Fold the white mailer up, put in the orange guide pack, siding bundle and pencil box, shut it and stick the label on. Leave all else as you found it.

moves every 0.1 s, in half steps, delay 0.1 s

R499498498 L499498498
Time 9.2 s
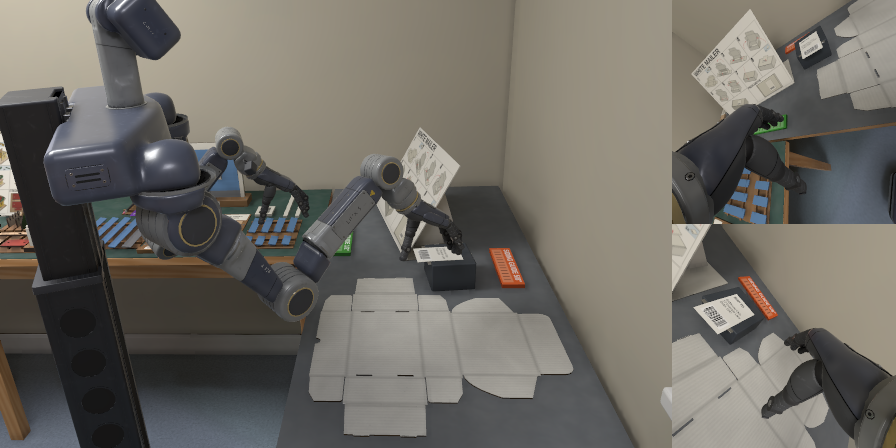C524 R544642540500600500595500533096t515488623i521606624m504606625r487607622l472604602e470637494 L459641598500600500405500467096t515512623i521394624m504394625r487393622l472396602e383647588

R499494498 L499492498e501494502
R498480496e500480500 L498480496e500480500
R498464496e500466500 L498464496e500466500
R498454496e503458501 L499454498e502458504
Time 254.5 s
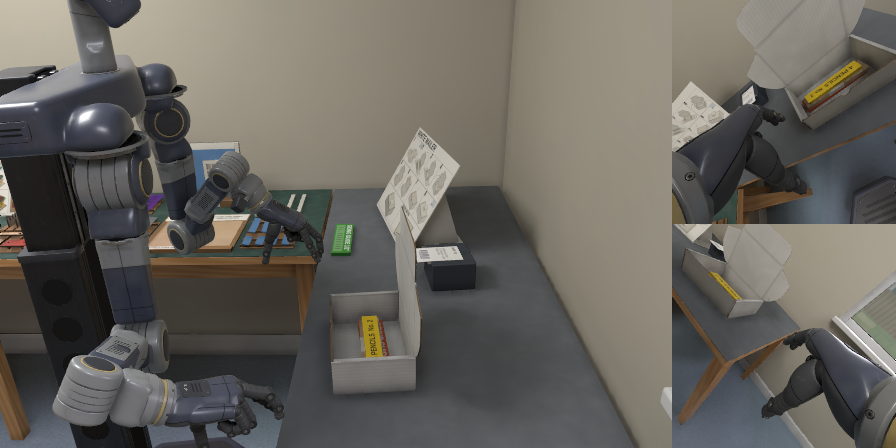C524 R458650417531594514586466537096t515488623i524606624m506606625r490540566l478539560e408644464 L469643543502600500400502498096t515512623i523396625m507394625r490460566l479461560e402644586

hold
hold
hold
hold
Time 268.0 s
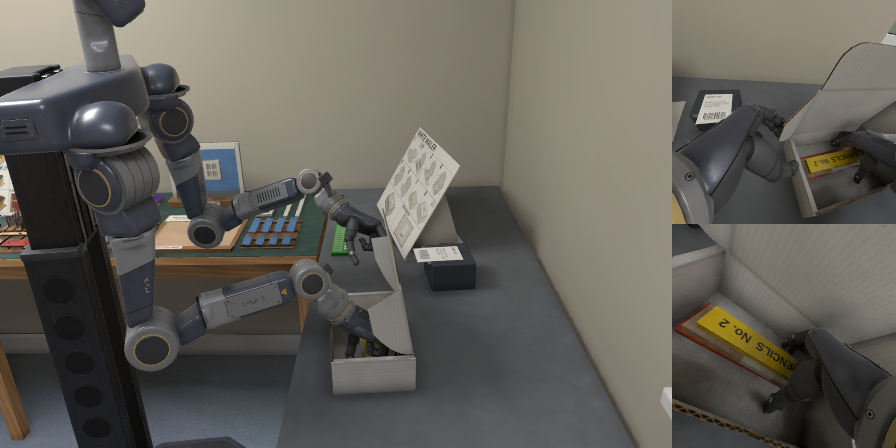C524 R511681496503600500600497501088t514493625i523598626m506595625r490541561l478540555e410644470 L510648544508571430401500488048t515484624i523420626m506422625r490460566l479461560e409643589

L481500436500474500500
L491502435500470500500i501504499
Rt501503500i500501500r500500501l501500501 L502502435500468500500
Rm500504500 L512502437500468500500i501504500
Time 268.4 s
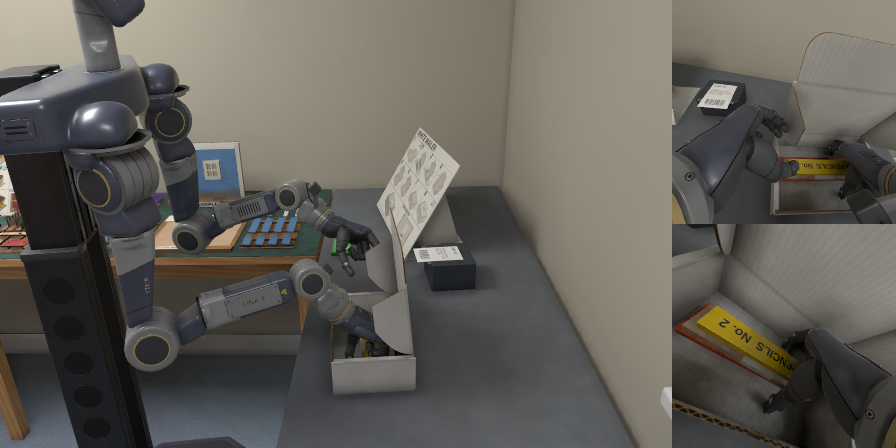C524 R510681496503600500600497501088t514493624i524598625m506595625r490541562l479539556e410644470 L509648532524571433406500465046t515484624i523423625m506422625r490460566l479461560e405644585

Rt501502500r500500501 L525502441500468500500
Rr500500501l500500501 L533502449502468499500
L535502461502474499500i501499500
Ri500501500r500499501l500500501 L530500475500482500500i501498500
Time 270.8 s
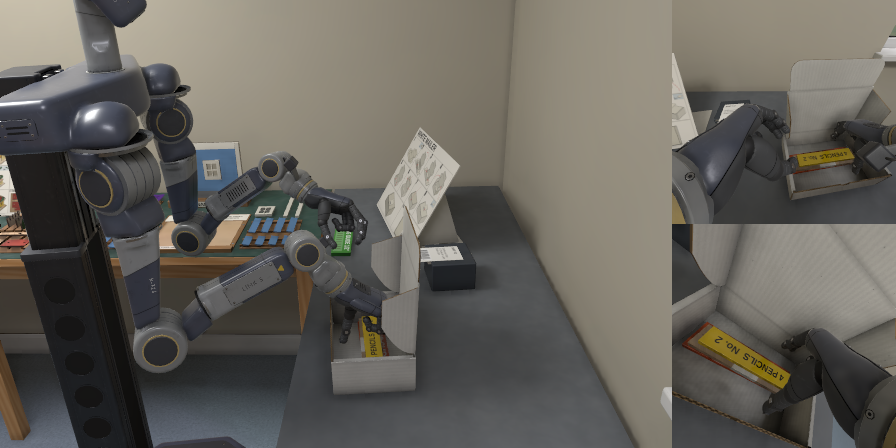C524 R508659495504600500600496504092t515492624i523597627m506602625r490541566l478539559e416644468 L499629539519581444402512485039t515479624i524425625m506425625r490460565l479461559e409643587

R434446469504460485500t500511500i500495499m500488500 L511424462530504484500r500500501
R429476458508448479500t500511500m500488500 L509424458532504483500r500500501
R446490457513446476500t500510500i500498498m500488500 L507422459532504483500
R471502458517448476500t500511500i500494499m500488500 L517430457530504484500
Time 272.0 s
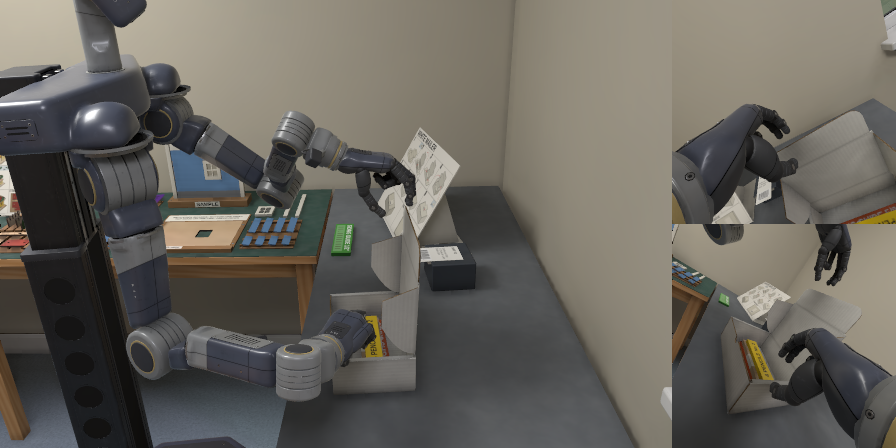C524 R500657472519578560530437572037t515522624i523575625m506574624r490541565l479539558e420642458 L527603511541591497409541498041t515481624i524425625m506425626r490460566l478461560e462611575

R508548479515468486500l500500501 L522530485
R504554489510482493500t500497500 L505538497
R499542498504492498500 L497538504499500498500
R497530504 L495532504
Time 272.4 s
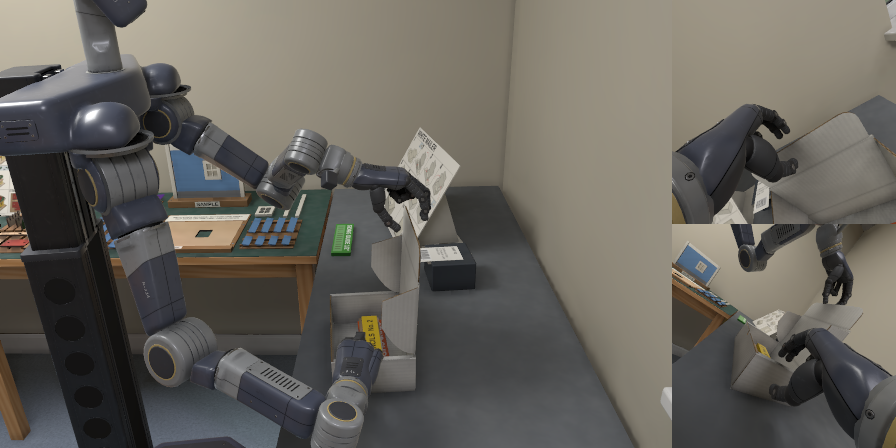C524 R501666469513570570514429569047t515516624i523577626m506578625r490541566l479539559e429638451 L530611509542591501409542498041t515481624i524425625m506425626r490460566l478461560e461613574

R497522504 L496528502
R496516502 L496520502
R497512504498500501500 L498510501
R498510505m500495500
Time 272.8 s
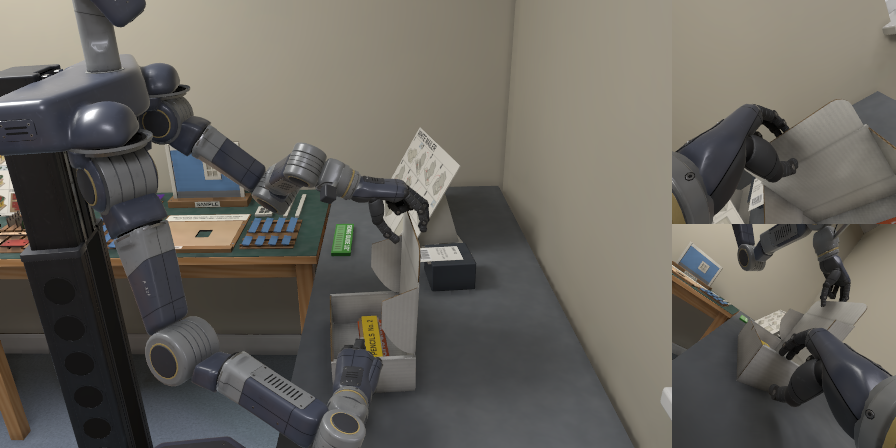C524 R501669468514570570513428569051t515516624i523581626m506582625r490541566l479539559e430637450 L530615509543590500410543498041t515481624i524425625m506425626r490460566l478461560e459615575

Ri501496499m500494500
Ri501495499m500493500
hold
Ri500495500m500492500
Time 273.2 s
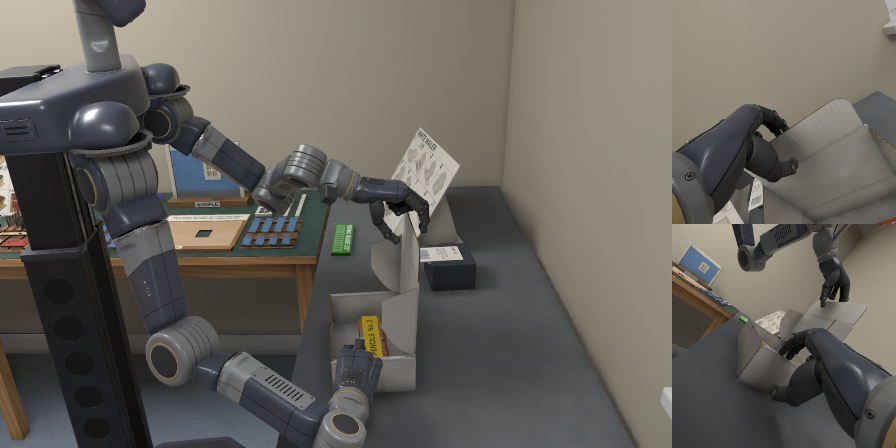C524 R501669469514569570513428568050t515516624i524580625m507582625r490541566l479539559e430637450 L530615509542591500409542498041t515481624i524425625m506425626r490460566l478461560e459615575

Ri499494500m500491499 L497498504
L498498505
Ri499494500m499490499
Ri499494500
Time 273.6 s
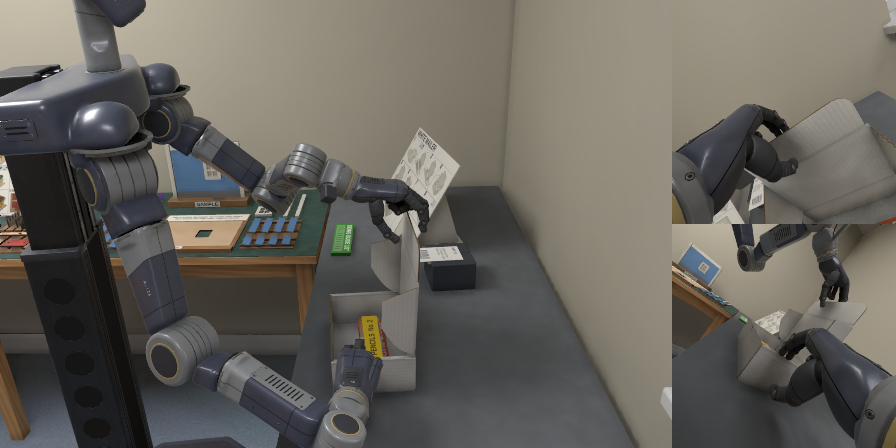C524 R501668469514569571513428568049t515516624i524579625m507581625r490541566l479539559e430637450 L530615510542591501409542498041t515481624i524425625m506425626r490460566l478461560e459615575

Ri500493499m499490499
Rm500489499 Lt500496500i500504500m500505499
L503500501t500490500i500511500
Rm500489498 L507500501t500496500i500504500m500505500
Rm500489498 Lt500497500i500505500m500504500
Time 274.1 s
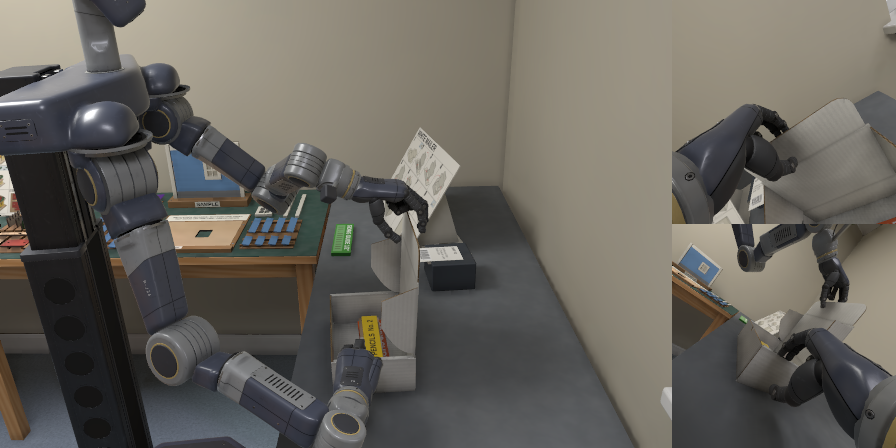C524 R501668469514569571512428568048t515516624i524578625m506580626r490541566l479539559e430637450 L530615510542591500409542498029t515475624i524432625m506429625r490460566l478461560e459615575

Ri499494500m500488498 Lt500498500i500505500m500504500
Li500505500m500505500
Rm499488498 Lt500497500i500505500m500504500
Lt500497500i500505500m500504500
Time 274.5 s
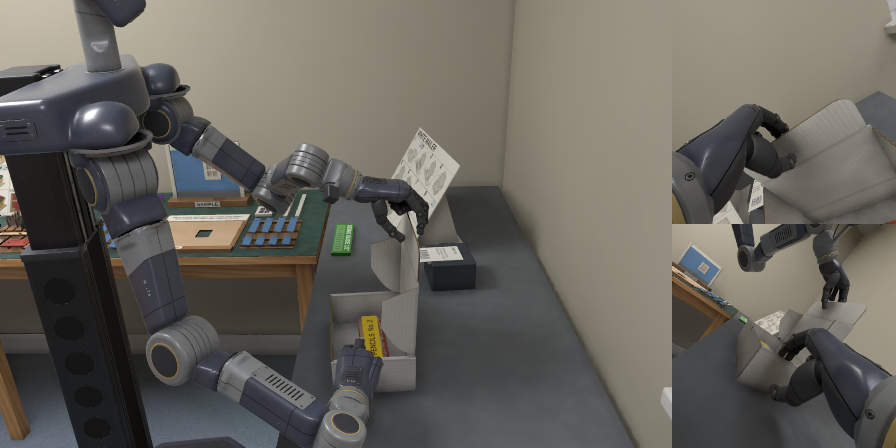C524 R501668469514569571512428568048t515516624i524578626m507579625r490541566l479539559e430637450 L531615510542591500409542498022t515473624i524437625m506435625r490460566l478461560e459615575

Lt500497500i500505500m500505500
Rm500487498 Lt500496500i500505500
Li500505500m500505500
Lt500496500i500505500m500505500
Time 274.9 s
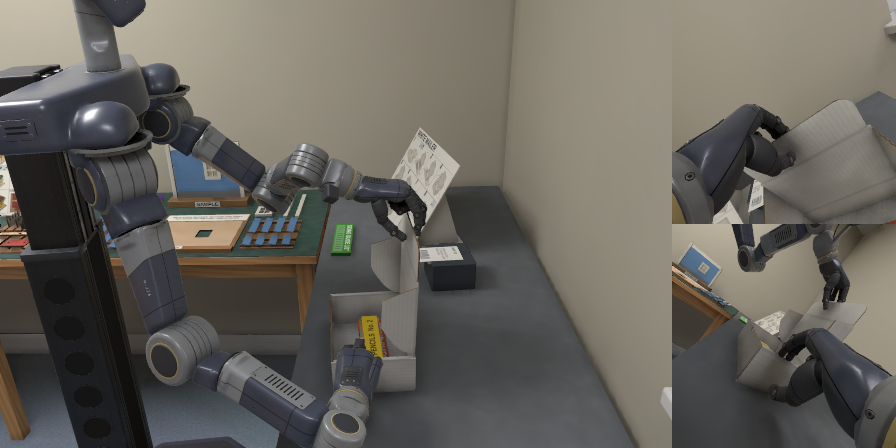C524 R501668469514569571512428568048t515516624i524578626m506579625r490541566l479539559e430637450 L531615510542591500409542498012t515469624i524443626m506440625r490460566l478461560e459615575

Lt500496500i500506500m500505500
Lt500496500m500505500
Ri500495499m500487497 Lt500501500i500501499m500505500
Rm500486497 Lt500495498i499504498m500501499l500500499
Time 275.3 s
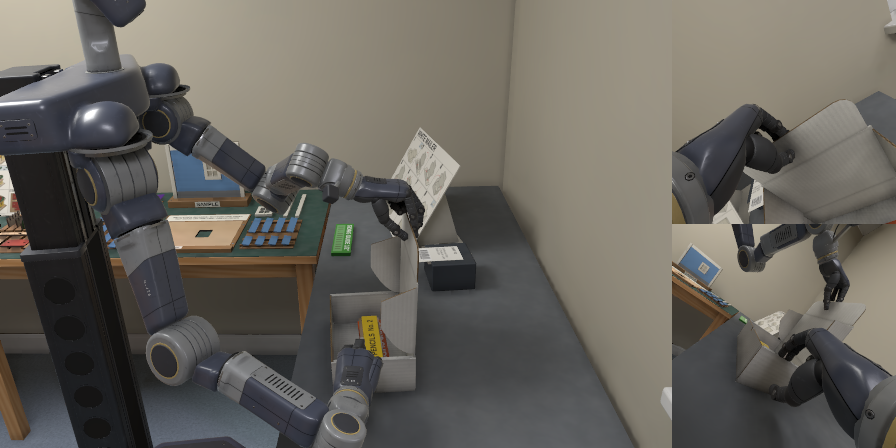C524 R501668469514569571512428568048t515516624i524577626m506579626r490541566l479539559e430637450 L531615510542591500409542498005t515467625i525447626m506447625r490460566l478461560e459615575

Lt501487496i498507497m500503497r500500497l501500498
Lt502480493i497509497m499506496l501500497
Rm499486497 Lt502480492i497509496r500500497
L494500501500500491500t502480493i497510496m500506497r500500497l501500497
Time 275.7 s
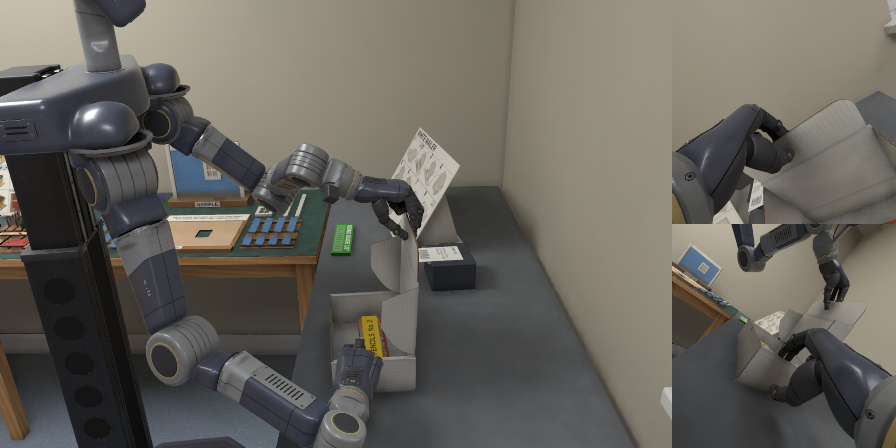C524 R501668469514569571512428568047t515516624i524577625m507579625r490541566l479539559e430637450 L530615510542591500409542498000t515464624i523449625m506449624r490460564l479461557e459615575

L487500500500500482500m500506497r500500497
L479504501501500473500r500500497l500500498e483524519
Rm500485497 L476506500500500467500r500500497l500500498e476530525
Ri499496500 L472512502501500464500e469534524
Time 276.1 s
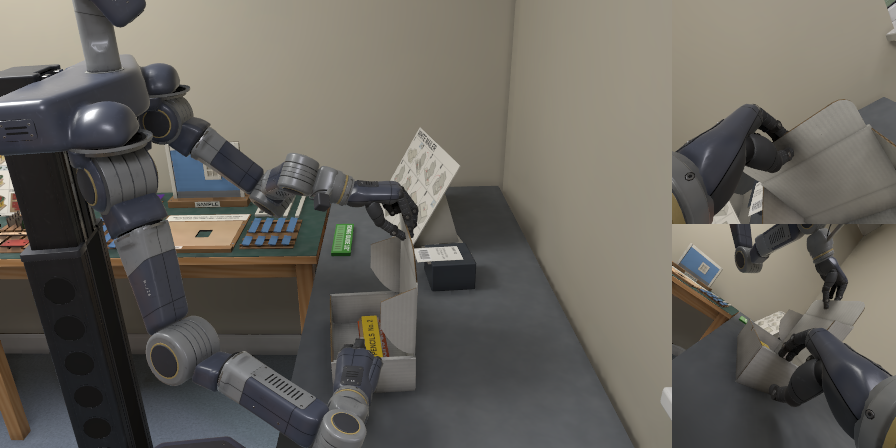C524 R501668469514569571512428568047t515516624i524577625m506579625r490541566l479539559e430637450 L528615510556583501417556498000t515463624i523449625m506449624r490460560l479461555e455620579

L472516502501500464500r500499498l500499498
L472524502501500464500
L474530501501500464500
L479536501502500466500t502483493m499508496r499499498l500499499
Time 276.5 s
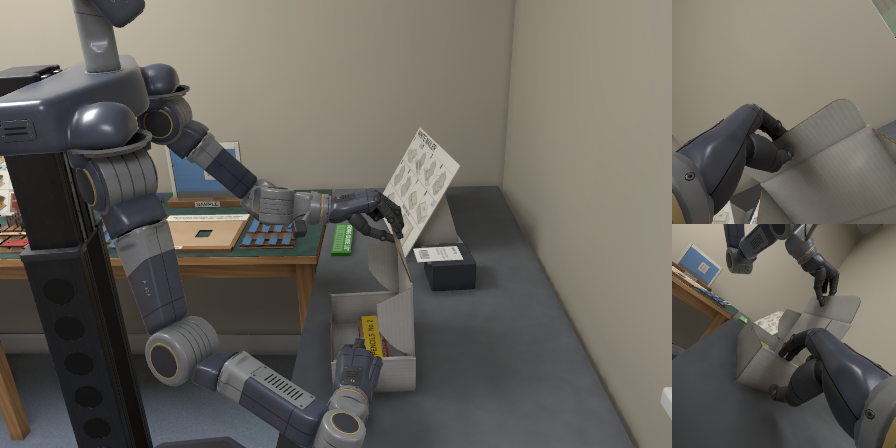C524 R501668469514569571512428568047t515516624i523577625m506579625r490541566l479539559e430637450 L522617509576565501435576499000t515462623i523448625m506448624r490459558l479460552e447627583

Ri500496500 L485542501501500471500
Rm500485497 L489548501501498473500
L492550502501498475500t501487495i497514494m500511494r500498499l500499499
Rm500485496 L496550500501500479500
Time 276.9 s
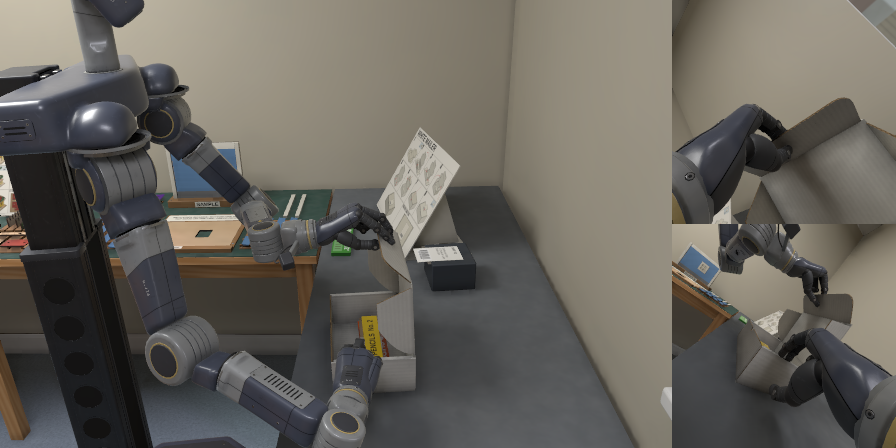C524 R501668469515569571512428568047t515516624i523577626m506578625r490541566l479539559e430637450 L518622509589545501455589499000t515459622i524447626m505447625r490459556l478459551e442631585

Ri500497499 L500544500500500482500t501490496i498511496m500508496r500499500
Rm500484496 L500536500501500488500t500495498i499503499m500502499r500501500l500501500
L498532501t500498499i500498500m499498501l500501501
L496530500t500499499i499497500m499497501r500501500e500500500
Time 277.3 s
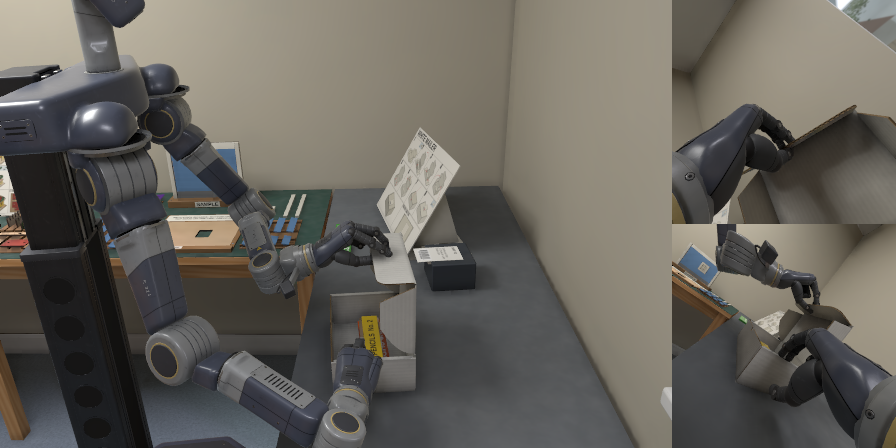C524 R501668469514569571512428568047t515516624i524577625m506578625r490541566l479539559e430637450 L518628509595533501467595499001t515462623i525446626m505446624r490458556l478459551e441632585

L494528501t500501499i499498499m499498499
L494526501t500503500i499499499m500499499
Ri500498500 L492526502501500506500t500514501i499487499m501491499r500502503l500500502
L494526501501500515500t500526501i499481498m501482499r500501506l501500503
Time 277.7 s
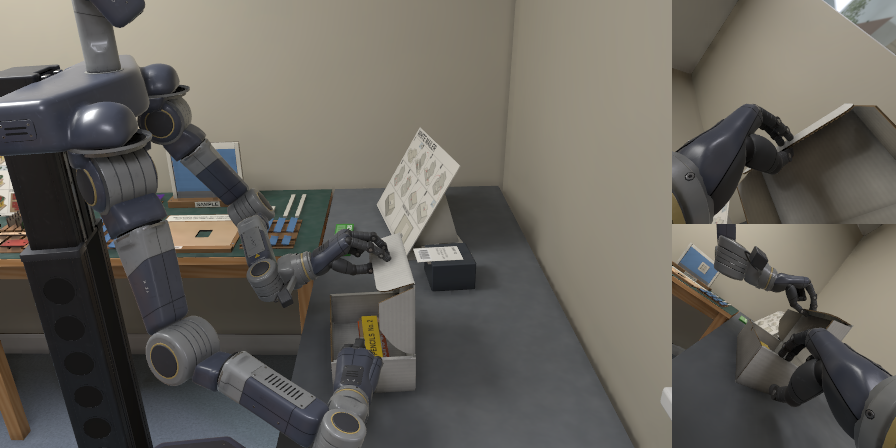C524 R501668469514569571512428568047t515516624i524577625m507578625r490541566l479539559e430637450 L516632509594533501467594499013t515465623i524438627m505437626r490459556l478459552e440632585

L498524501500498522500t500520501i499480497m502482498l501501503
L504524500500498529500t500508500i498487496m502488497r500500503l501502504
L507524501500500533500m502496498r500500502
L507522501500500529500t500498500i499501499m501502499r500500502l501501504
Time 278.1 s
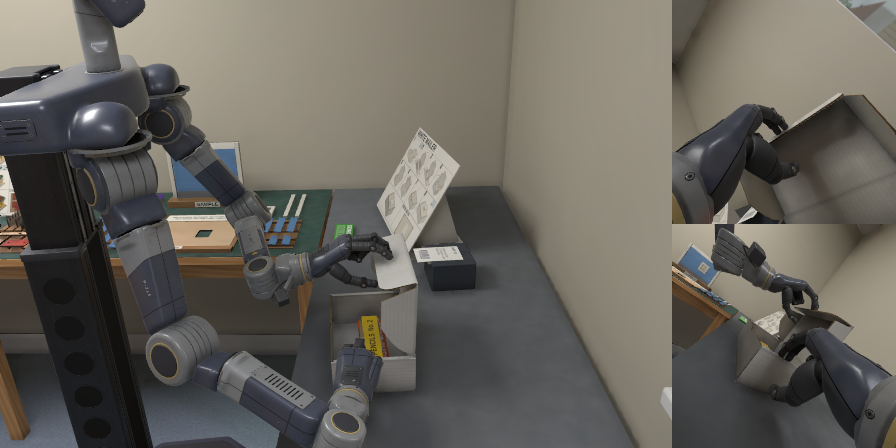C524 R501668469514569571512428568047t515516624i524577625m507578625r490541566l479539559e430637450 L515636509588548502452588499058t515485624i523413623m506412623r490460562l478461556e438634585

Rm499484496 L506520499500500520500i500504501m501507501r500500502l500500502
L506514499502500513500i500506501m500511501r500500502l500500502
Ri500498501 Li500507502m500513501r500500502
L502508499500500504500i501507502m499514501
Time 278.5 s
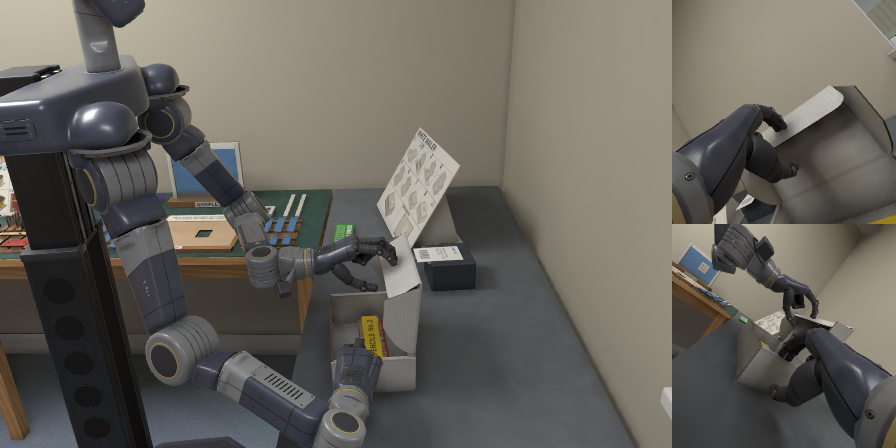C524 R501668469514569571512428568047t515516624i524577625m506578625r490541566l479539559e430637450 L516639509582557502443582499054t515484624i522417623m507412624r490460565l478461559e438634585

Lm499513500
Ri500498500 Lm499512500
hold
hold
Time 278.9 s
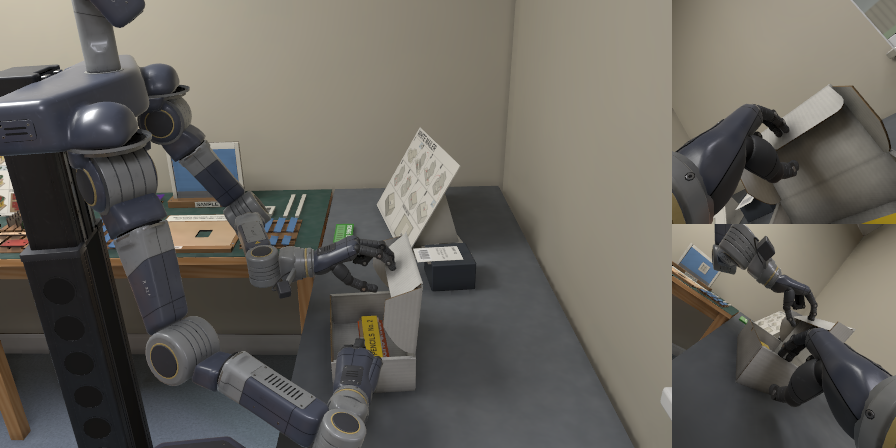C524 R501668469514569571512428568047t515516624i524577626m506578625r490541566l479539559e430637450 L516639509582558501442582499046t515484624i523422625m507424625r490460566l478461560e438634585

Ri500498499
hold
L492492502500500504500m500502499
Rm500483496 L480474500500500509500
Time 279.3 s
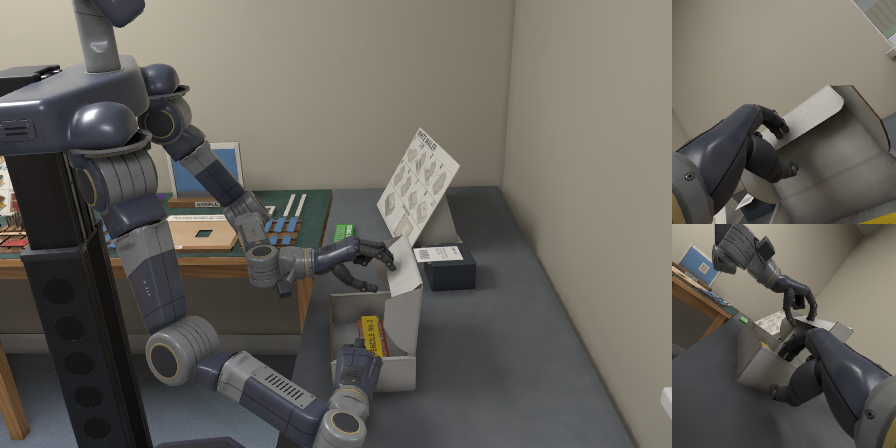C524 R501668469514569571512428568047t515516624i524577625m506578625r490541566l479539559e430637450 L516639509581558501442581499044t515484624i523423625m506426625r490460566l478461560e438634585

Ri500499500 L482458500500500518500m499500500
L488450499499498527500m500499500
L498442501500498538500m500498501e539474479
L507440501500500547500m500497501e557460471
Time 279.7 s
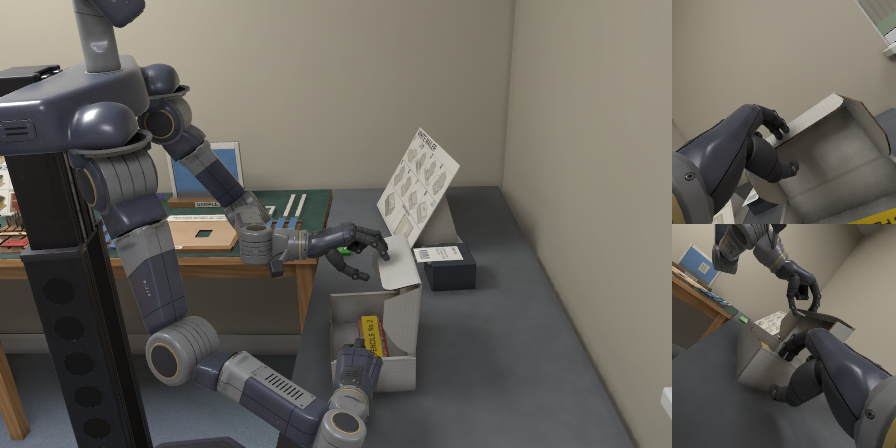C524 R501668469514569571512428568047t515516624i524578625m506578625r490541566l479539559e430637450 L512630509571571501429571498044t515484624i523423625m506426625r490460566l478461560e442631582

Rm500483496 L518440500499500554500
L526442499500500560500m500498500
L535450499500502560500
L544462499500502560500m500499500
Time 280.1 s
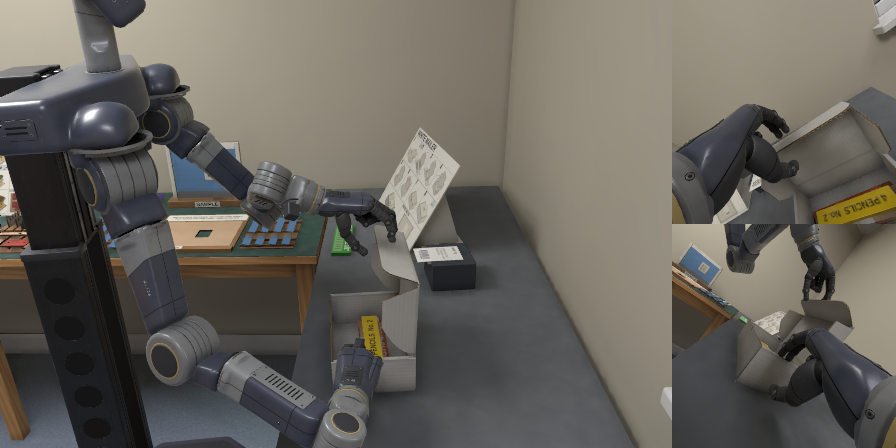C524 R501668469514569571512428568047t515516624i524578625m507578625r490541566l479539559e430637450 L516617509536593501407536498046t515484624i523423625m506423625r490460566l478461560e457618572

L557484499499500558500
L564504499500500555500
L549524501499500540500
L525538501498500523500
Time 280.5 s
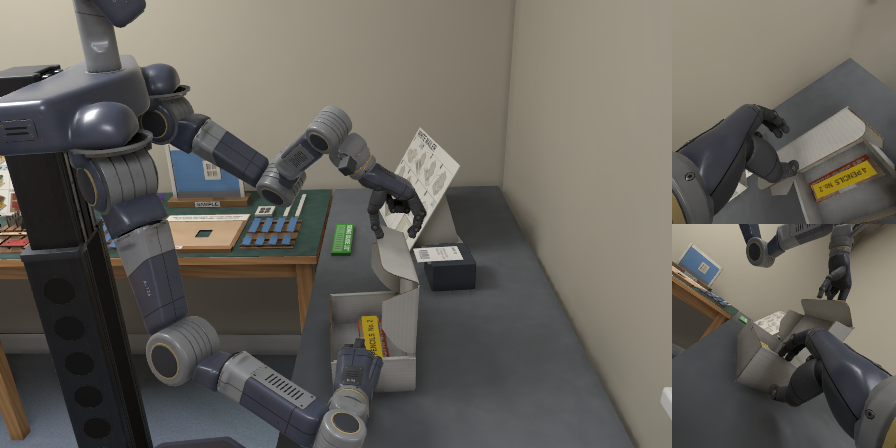C524 R501668469514569571512428568047t515516624i524578625m507578625r490541566l479539559e430637450 L527615509494600500400494499046t515484624i523423625m506423625r490460566l478461560e465602563

L511546504499500512500
L505544502500500504500
Rm499482495 L503542501500500504500
L501540502
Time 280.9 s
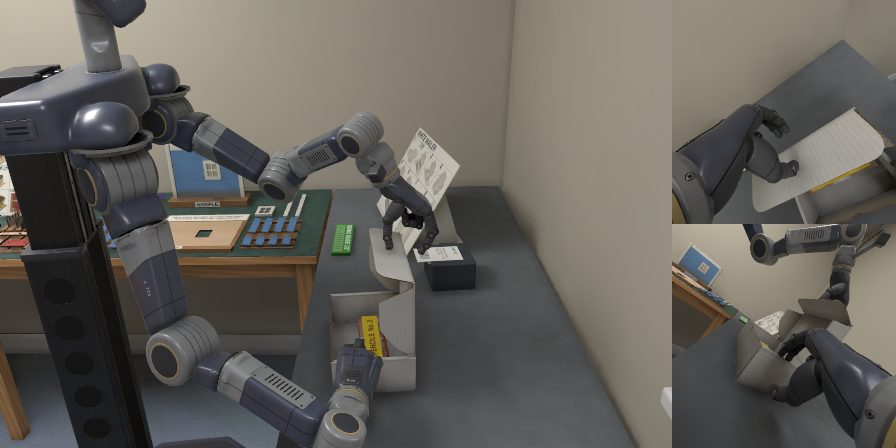C524 R501668469514569571512428568047t515516624i524578625m507578625r490541566l479539559e430637450 L529624509484599500401484499047t515485624i523423625m506423625r490460566l478461560e464604563

Ri499498500 L503526501501500502500
L501512502
Lt500498501
Ri500498500m500482495
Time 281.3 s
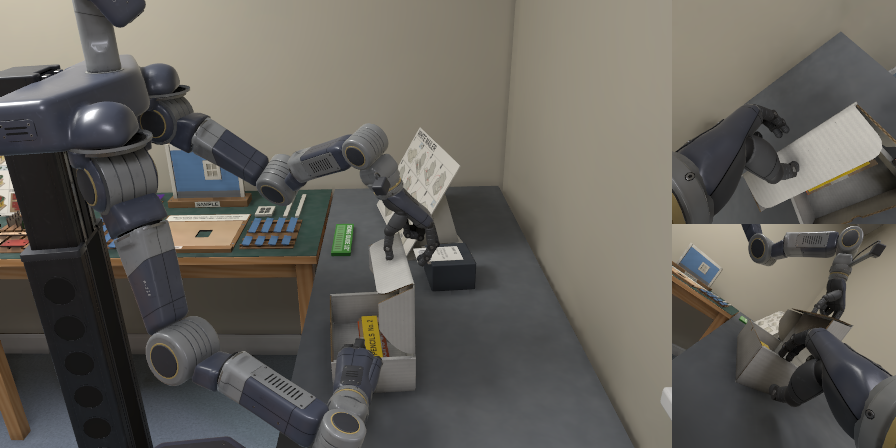C524 R501668469514569571512428568047t515516624i523578625m506578625r490541566l479539559e430637450 L529628509482598500402482499048t515486624i523423625m506423625r490460566l478461560e464604563

hold
Lt500497500
hold
L498504501t500499500i500502500m500502500
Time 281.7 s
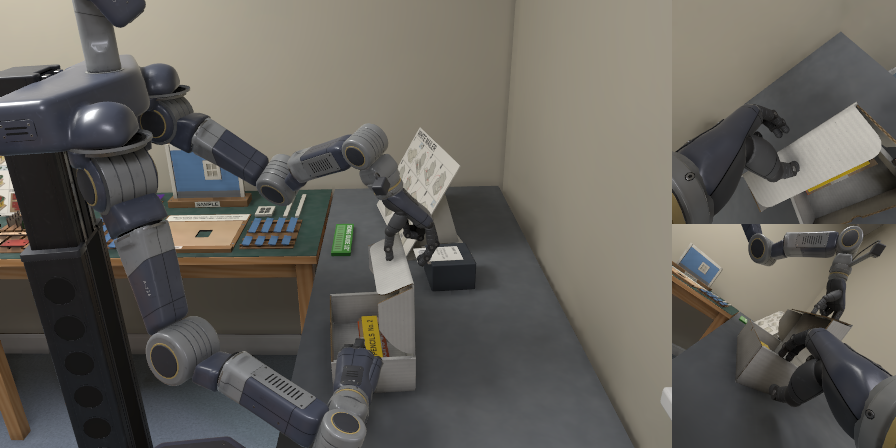C524 R501668469514569571512428568047t515516624i523578625m506578625r490541566l479539559e430637450 L529628509482598500402482499047t515485625i523423625m506423625r490460566l478461560e464604563

L487510502499498503500t501494499
Ri500498500 L472516502499498507500t501491499i500503500m500503499r500500498l500500498e495512509
L466520503501500511500t501492499r500500497
L463520502501500511500l501500498
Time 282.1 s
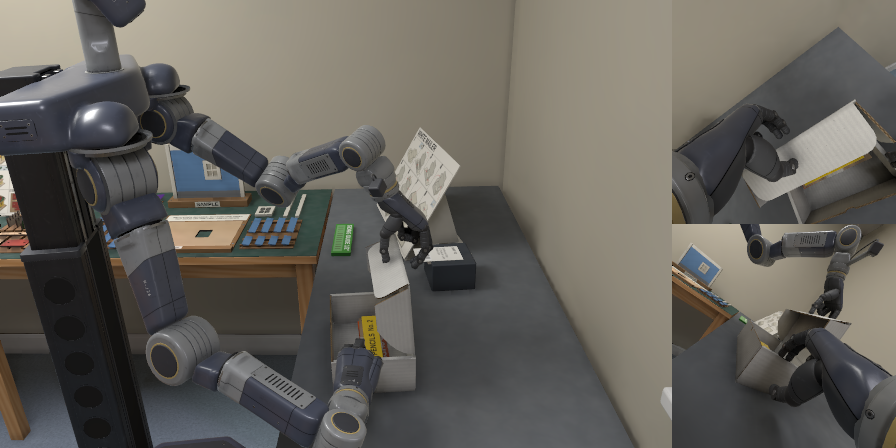C524 R501668469514569571512428568047t515516624i524578625m506578625r490541566l479539559e430637450 L524630509477597499403477499038t515479624i523426625m506426625r490460564l478461558e463606564

L462520500501500506500t500503501i500499500m500499501r500500502l501500501
L463522502i500502500m500502501
L466518503500500491500t500497500m500501500
L468516502501498479500t500491499i500503500m500502499r500499499l500499499
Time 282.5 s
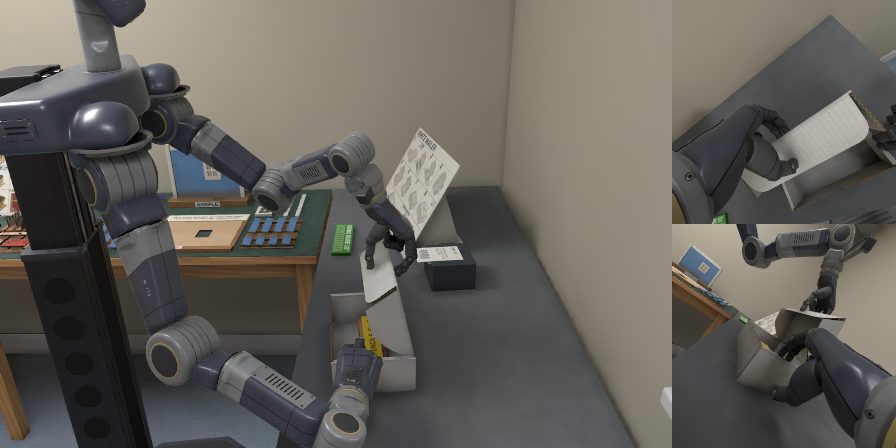C524 R501668469514569571512428568047t515516624i524578625m506578625r490541566l479539559e430637450 L517634509477597499403477499040t515482625i523427625m506426625r490460566l479461559e460612566

L465516501501498471500t500490498m500502499r500500498l500499498
Rm500481495 L463518502501500464500i500503500r500500497
L463522502500500462500t500494499m500503500r500500498l500500498
L462524500502500462500i500504499
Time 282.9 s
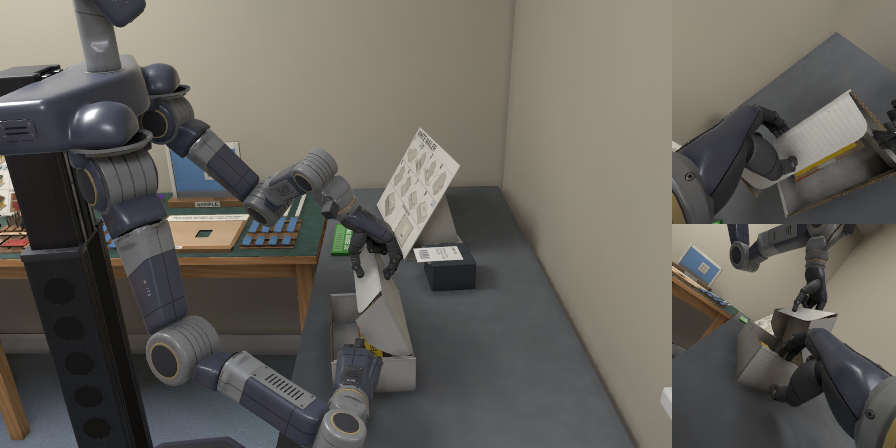C524 R501668469514569571512428568047t515516624i524578625m507578625r490541566l479539559e430637450 L511637509502600499400502498036t516477624i524426626m506426625r490460563l479460557e451623571

Rm499481495 L461528501503500463500
Ri500499500 L462530500501500464500
L465532501499500465500e448540529
L468534502500500467500e448534529
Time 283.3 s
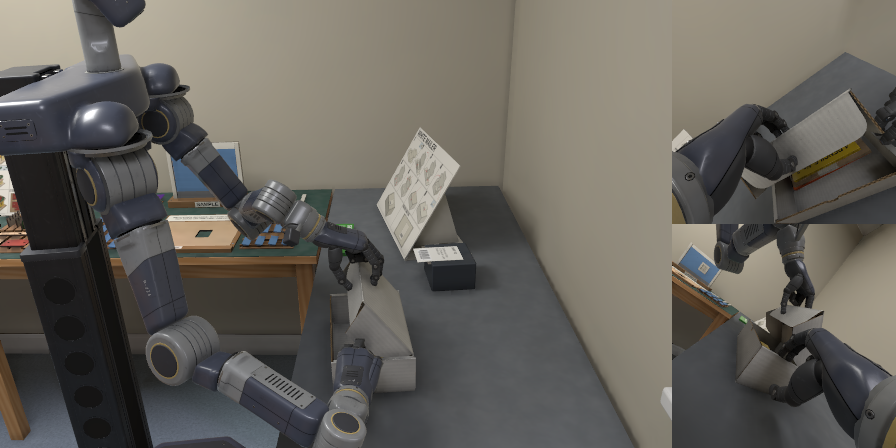C524 R501668469514569571512428568047t515516624i524578625m506578625r490541566l479539559e430637450 L504643509530595500405530498036t516477624i524427625m506426625r490460563l479460556e440633577

L470536501501500473500
L474536501500500478500
L479534501500500478500
L480534500500500478500
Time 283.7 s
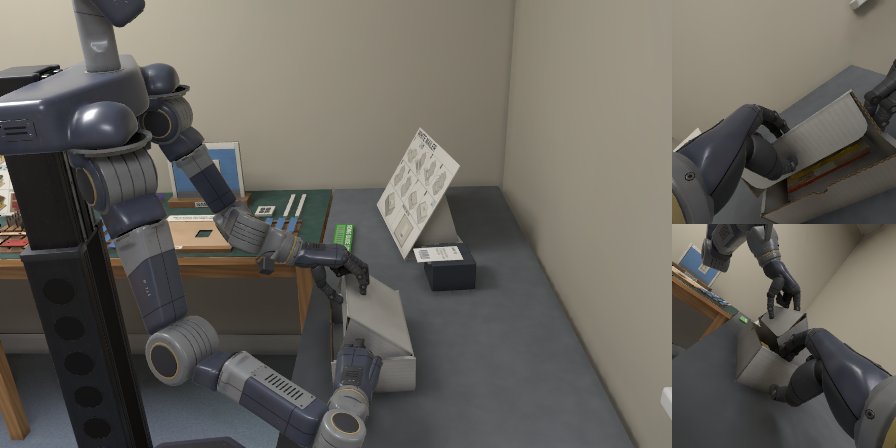C524 R501668469514569571512428568047t515516624i524578625m506578625r490541566l479539559e430637450 L500649509545589501411545499036t516478624i524427625m506426625r490460563l479460556e432637580

L483532501499500479500
L485530501500500480500
L487528502500498482500
L489522501499498485500
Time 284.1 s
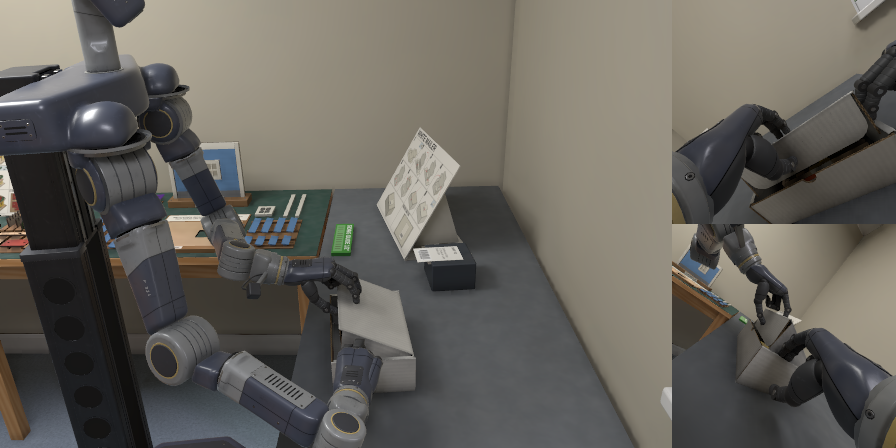C524 R501668469514569571512428568047t515516624i524578625m506578625r490541566l479539559e430637450 L496655509560580501420560499036t516478624i524427625m506426625r490460563l479460556e422641583

L494512501500500491500
L496506500
Ri500499499 L498502501
hold
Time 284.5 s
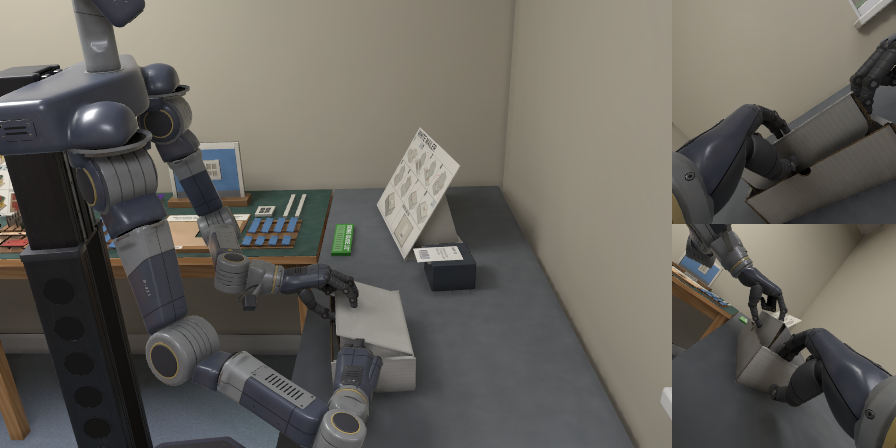C524 R501668469514569571512428568047t515516624i524578625m506578625r490541566l479539559e430637450 L496657509564577501423564499037t515478624i524426625m506426625r490460563l479460556e420641583

Rm500481494
Ri500499500 Lt500496499r500500499
L498500501499500507500t500498500i500501500m500501500
L496502500500500518500t500501500i500499500m500499500r500500501
Ri500499501m499481495 L496502502499500527500t500501500i500499500m500499500r500500501
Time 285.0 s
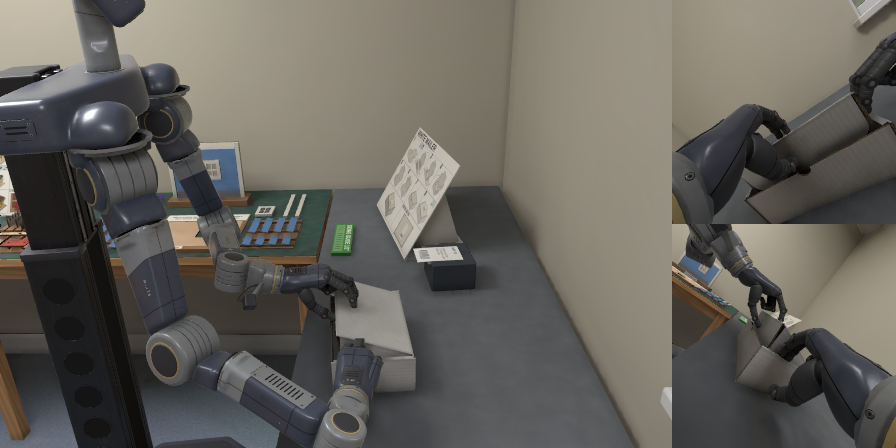C524 R501668469514569571512428568047t515516624i524577625m507578625r490541566l479539559e430637450 L495657509562579501421562499038t515479624i524426625m506425625r490460562l479460556e420641583

L496502502500500533500t500499500
L496504502500500538500t500499500i500499500m500499500
L496506500498500538500
L496508500498500538500
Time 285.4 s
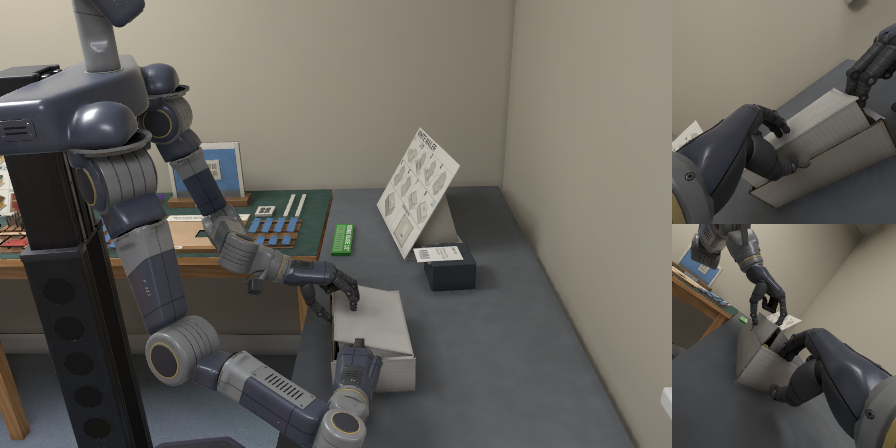C524 R501668469514569571512428568047t515516624i524577626m506578625r490541566l479539559e430637450 L494658509538592501408538498043t515480624i524423625m507422626r490460563l479460556e426640581

L496508500501502539500e541484489
L497508499500502538500i500501500m499502500
L499508498499500536500m499504500
L497510499499500531500m500504499
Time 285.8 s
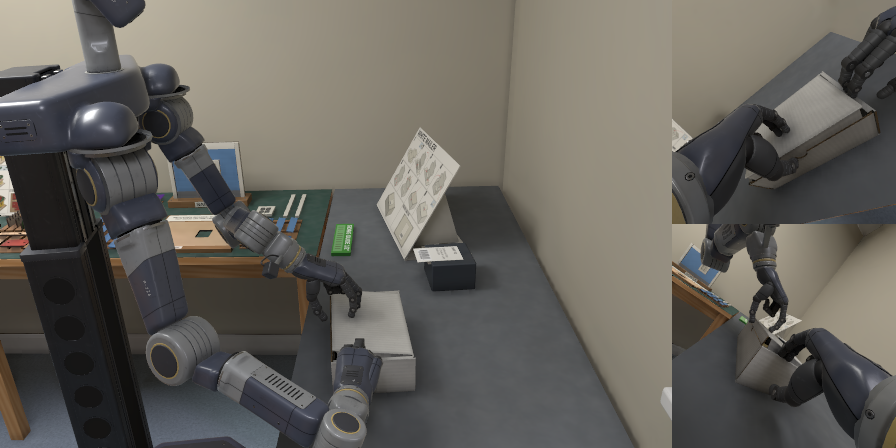C524 R501668469514569571512428568047t515516624i524577626m507578625r490541566l479539559e430637450 L492660509511599500401511499044t515480624i524423625m506420626r490460563l479460556e434636578

Ri500500499m499482496 L497510499500500522500
L496512500499500512500
L496514500500500504500i500501500m500501500
L498512501
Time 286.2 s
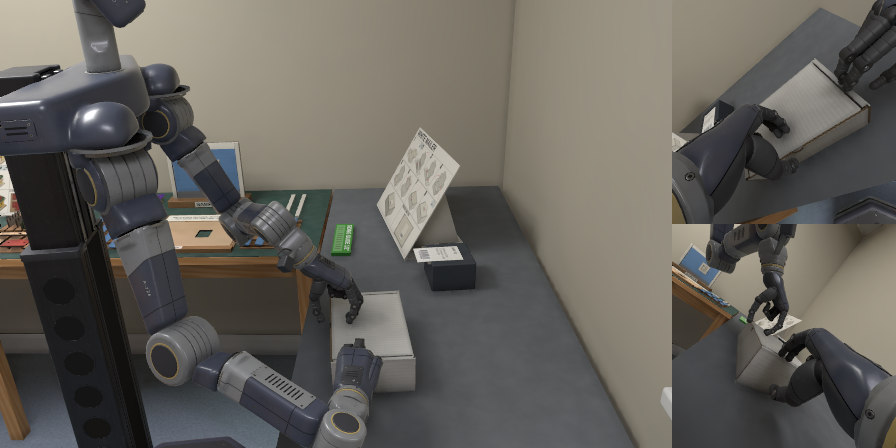C524 R501668469514569571512428568047t515516624i524578625m506578625r490541566l479539559e430637450 L491662509497600500400497499042t515481624i524423625m506424625r490460563l479460556e436635577

Lm500499501
Ri500500501 Li500501500
hold
R499512503t500496500i500503500m500486496 L498506501t500503500i499499500m500496501
R499506503i500504500 L498490501t500506500i499497500m500494501r500500501l500500502
R499496503t500497500m500487497 L499468503i499496501m500493501r500500502
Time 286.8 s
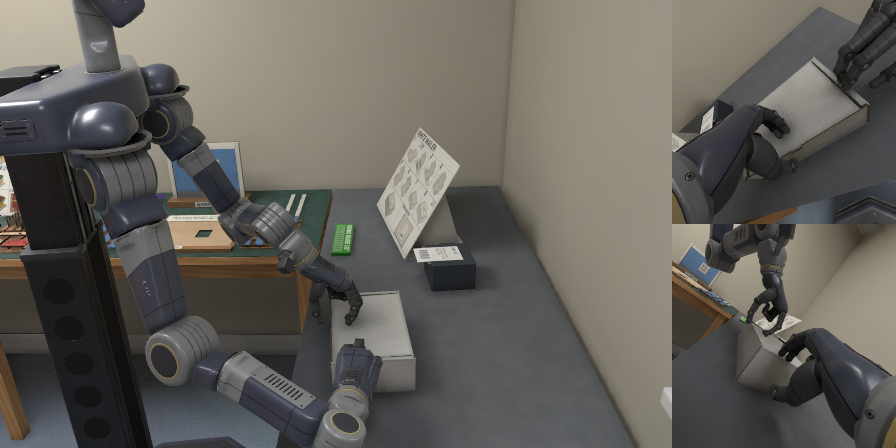C524 R501668469514569571512428568050t515514624i524580625m506578625r490541566l479539559e430637450 L491662509497600500400497499044t515482624i524423625m506423625r490460563l479460556e436635577

R498482501i500501500m499488497 L508440516499500494500i500497500m500496500
R499466498m499492498 L515426537500500487500t500496500i500503500m500504499r500500502l500501502
R501450502492500502500m500502501 L528444569500500476500i500502500m500503499e482508542
R504440505486500502500m501512503 L540472598499500465500t500497500i500502500e443526562
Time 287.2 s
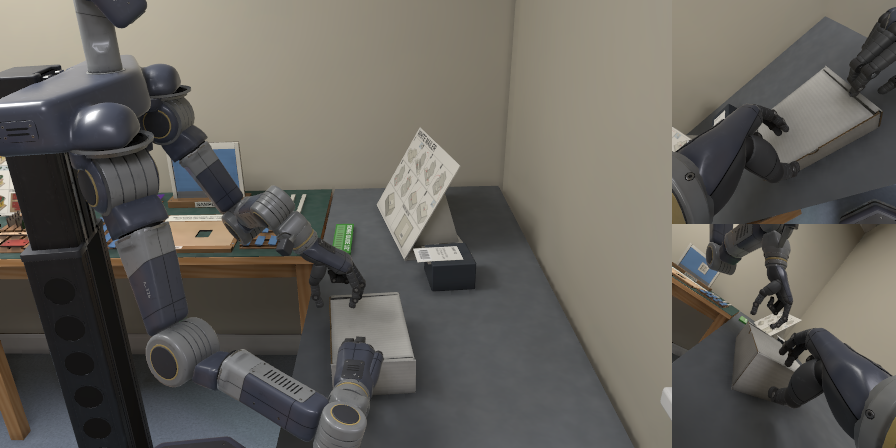C524 R501663469513571569513430570047t515512624i524581625m506567622r490541566l479539559e429638451 L494650514504600500400504499048t515484625i523422625m506420625r490460565l478461559e436635581

R510446506476500505500m501513502 L546486611500500462500t500498500m500501500
R516460506468500507500t500504500i500497500m500498501 L547488613501500460500t500494499i500503500m500503500r500500499l501499499
R518472505463498506500t500506500i500495500m500495500 L548490610501498460500t499500500i501500500m500500501r500500501l501500500
R518480505463498506500t500506500i500495500 L547490608501498460500t500496500i500503500m500502500r500500499
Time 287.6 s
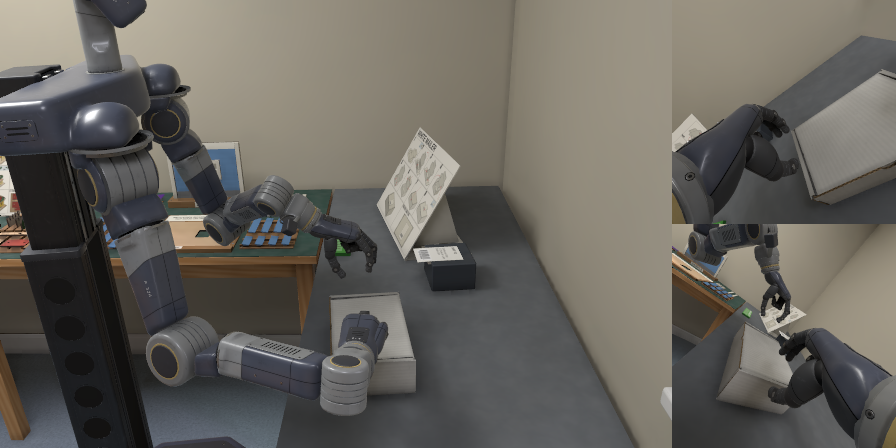C524 R504653469510584553515446583048t515514624i524580625m506574625r490541566l479539559e432637449 L506646538532595500405532499040t515479624i523424625m506423625r490460565l479461559e413643589

R520482506463498506500t500505500i500495500m500495500 L547490608501500460500t500503500i500501500m500502500r500500501
R520482506463500506500t500504500i500495500 L549490607501500460500t500502500
R518482505463500506500t500504500i500495500m500495500 L550490609501500460500
R518482505463498506500t500504500i500495500m500495500e530476479 L549492607499500461500
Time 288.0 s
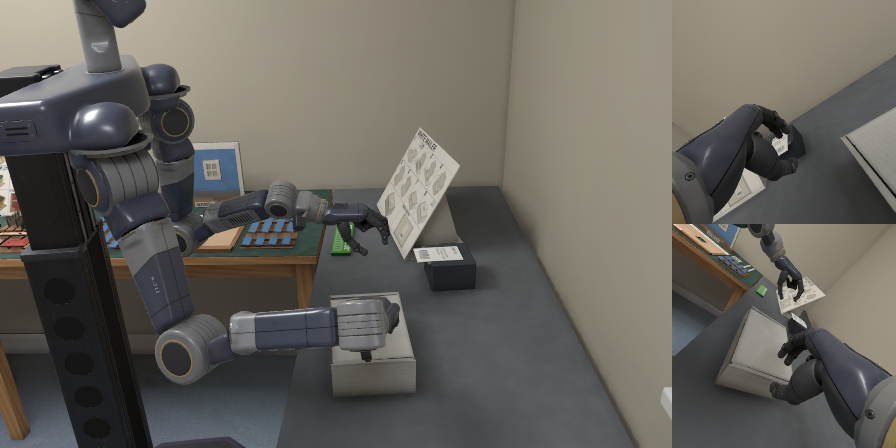C524 R509650469505596527516472595035t515520624i524573625m506568625r490541566l479539559e437633446 L518643562558581501419558499041t515481624i524425625m506424625r490460566l479461560e395645580

R516486506469498506500t500504500i500495500m500495500 L545508589499500465500
R512490506478500504500t500504500i500495500m500495500 L539526568501500473500
R506492504483500501500t500505500i500495500m500495500 L532536549500498482500
R505492502486500502500t500505500i500495500m500495500 L522542527500498491500
